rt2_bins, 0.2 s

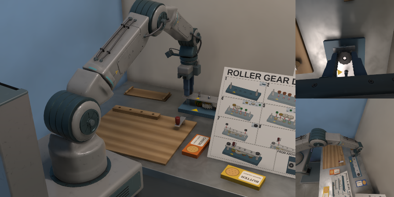R 715 48 76, 0 0 -100, 99 13 0, 28. Base. Camera -538 -693 765, 72 54 -44, 58 -81 -5

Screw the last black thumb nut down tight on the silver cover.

0 128 128 128 129 128 45 215 128 128 128
